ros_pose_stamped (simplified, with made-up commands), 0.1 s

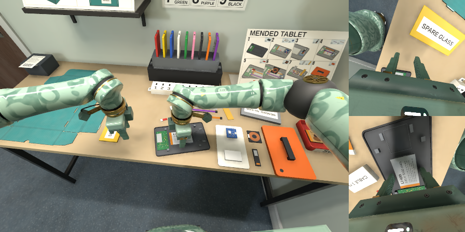R 459 -52 17, 0 0 -100, -100 -7 0, 68. L 465 149 71, 1 -1 -100, 100 6 1, 40. Base. Head -4 52. Camera 154 -6 536, 62 -5 -78, -7 -100 0
right_pose: {position: {x: 0.4592, y: -0.0525, z: 0.0172}, orientation: {x: -0.732, y: 0.681, z: -0.001, w: 0.001}}
right_gripper: {position: 0.0680}
left_pose: {position: {x: 0.4654, y: 0.1492, z: 0.0708}, orientation: {x: 0.685, y: 0.729, z: 0.000, w: 0.006}}
left_gripper: {position: 0.0398}
base: {forward: 0.0000, left: 0.0000, turn_left: 0.000}
head: {pan: -0.074, tilt: 0.899}

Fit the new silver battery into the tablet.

right_pose: {position: {x: 0.4596, y: -0.0534, z: 0.0266}, orientation: {x: -0.732, y: 0.681, z: -0.002, w: 0.002}}
left_pose: {position: {x: 0.4654, y: 0.1492, z: 0.0705}, orientation: {x: 0.685, y: 0.729, z: 0.000, w: 0.006}}
head: {pan: -0.073, tilt: 0.900}
